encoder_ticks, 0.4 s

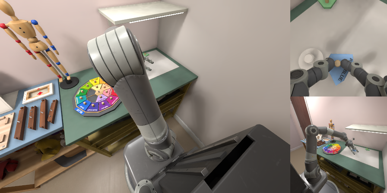R joints -34 20 -51 104 -30 42 135, 647 -214 80, 34 -52 -78, -82 -57 3, 11, tips 0 -20 176, 30 110 168, 0 14 178, -30 110 168. Torso joints 513. Base. Camera 4 117 555, 52 -32 -79, -52 -85 0
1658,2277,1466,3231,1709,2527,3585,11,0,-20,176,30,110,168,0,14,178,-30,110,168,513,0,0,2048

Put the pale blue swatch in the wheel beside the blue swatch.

1481,2332,1415,3187,1626,2777,3782,0,0,-17,175,30,110,168,0,8,176,-30,110,168,514,0,0,2048
